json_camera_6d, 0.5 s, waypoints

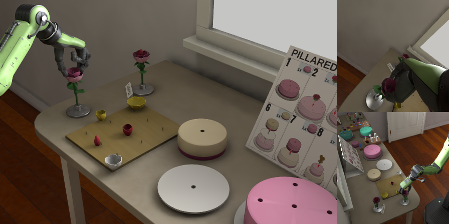R -286 -127 1325, 2 84 54, 71 -38 59, 37, tips 15 21 125, 23 73 125, 6 73 125, -10 42 57. Base. Camera 734, 0 -85 -52
{"arm": {"position": [-0.286, -0.127, 1.325], "rotation": [-0.700, -0.373, 0.609, 0.714, -0.384, 0.586], "gripper": 0.037, "thumb": [0.015, 0.021, 0.125], "index": [0.023, 0.073, 0.125], "middle": [0.006, 0.073, 0.125], "ring": [-0.010, 0.042, 0.057]}, "base": [0.000, 0.000, 0.000]}

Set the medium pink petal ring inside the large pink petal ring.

{"arm": {"position": [-0.279, -0.130, 1.318], "rotation": [-0.678, -0.384, 0.627, 0.735, -0.373, 0.566], "gripper": 0.045, "thumb": [0.015, 0.017, 0.125], "index": [0.024, 0.079, 0.125], "middle": [0.006, 0.078, 0.125], "ring": [-0.010, 0.042, 0.058]}, "base": [0.000, 0.000, 0.000]}
